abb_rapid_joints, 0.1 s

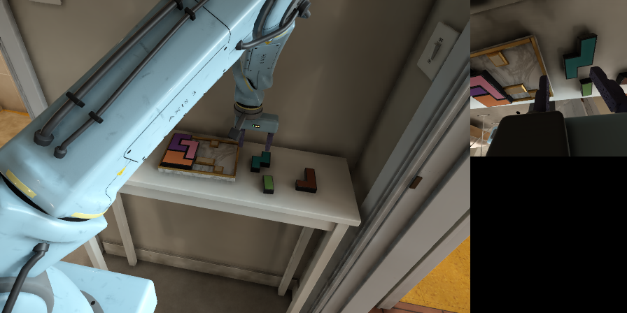R joints 42 50 32 96 -49 52 -9, 573 -197 912, 0 0 -100, 4 -100 0, 59. Torso joints 569. Camera -17 -231 1351, 77 7 -64, 16 -98 9
MoveAbsJ [41.5,50.4,32.0,95.6,-49.3,52.1,-9.1], vmax, fine, tool0;
g_MoveTo 58.6;
Set_torso [568.6];

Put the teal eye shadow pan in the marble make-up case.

MoveAbsJ [43.2,52.0,31.1,94.2,-49.5,51.6,-11.5], vmax, fine, tool0;
